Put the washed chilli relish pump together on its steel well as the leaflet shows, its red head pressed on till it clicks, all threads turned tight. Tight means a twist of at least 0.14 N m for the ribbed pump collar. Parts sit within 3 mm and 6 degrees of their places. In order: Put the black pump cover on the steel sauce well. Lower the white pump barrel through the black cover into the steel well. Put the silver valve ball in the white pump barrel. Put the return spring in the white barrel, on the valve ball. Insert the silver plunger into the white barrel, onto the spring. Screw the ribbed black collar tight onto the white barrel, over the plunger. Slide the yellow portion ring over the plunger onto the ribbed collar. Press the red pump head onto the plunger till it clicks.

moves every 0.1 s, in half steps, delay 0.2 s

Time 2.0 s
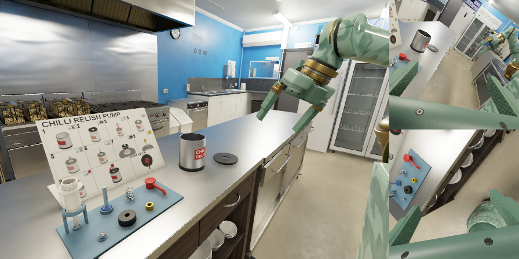C516 R555529364465590526593530521110e644497345 L441521286557506582578465448110e444552188

hold
R501496499e502484489 L501496499
R503488500e507450466 L501488499e501486499
R503476500e507436463 L501476499e501474499
R501466499e505442480 L503466497e504462498
R501460499e503450494 L501460499e504454498
R501452501e503450497 L501452501e503450500
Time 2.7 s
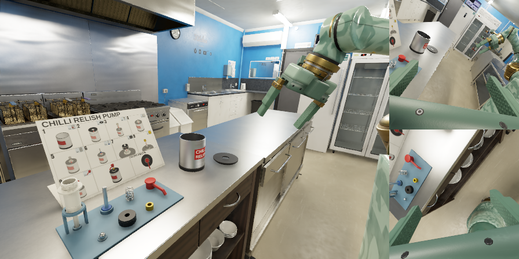C516 R555526364465590526593530521110e645489340 L442517286558506582578466448110e444549188

R500448500e501452499 L500448500e501450501
R500456497501500501500e501458501 L501456499e504456501
R500458497e503458503 L501458499e504456501
R500458500e501454501 L500458500e504456501
R501460501e500454503 L500460500e504454501
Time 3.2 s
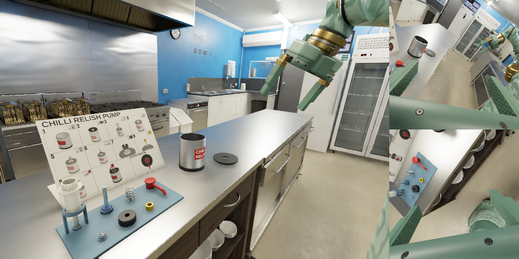C516 R555514363465590526593530522110e645476339 L442505286557506582578465448110e445537188

R500458500e500454503 L500458500e503454500
R500458500e500454503 L500456500e503454500
R500458500e500456503 L500458500e503454500
R500460500e500456503 L500462500e504456498
R500460500e500456503 L500460500e503456500
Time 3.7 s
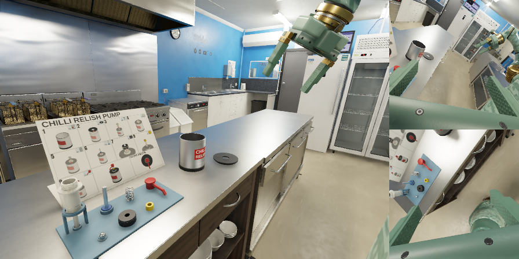C516 R555502364465590526593530521110e645463339 L442493286557506582578465448110e446524188

R500458500e500456503 L500458500e503456500
R501456499e500454503 L500456500e503454500
R501456499e499452501 L500456500e503454500
R500456500e499452501 L501456499e503454500
R500454500e499452501 L500456500e503454500
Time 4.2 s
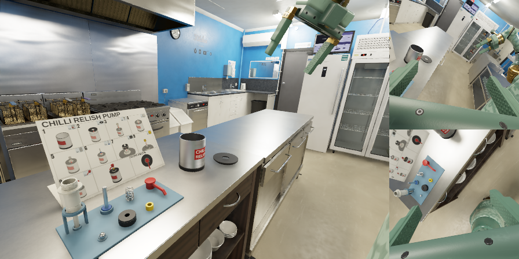C516 R555491364465590526593530522110e646451340 L442482286557506582578465448110e447512188

R500454500e499452501 L500456500e501452501
R500454500499500499500e499450501 L500454500e500452500
R500460500e499454501 L500460500e501456499
R500468500e501460501 L500468500e503460497
R500478500e501470501 L500478500e503470497
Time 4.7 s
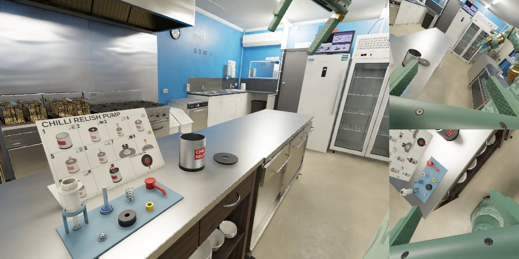C516 R555479364465590525593530521110e645438340 L442470286558506582578465448110e447499188

Re501484501
hold
hold
hold
hold
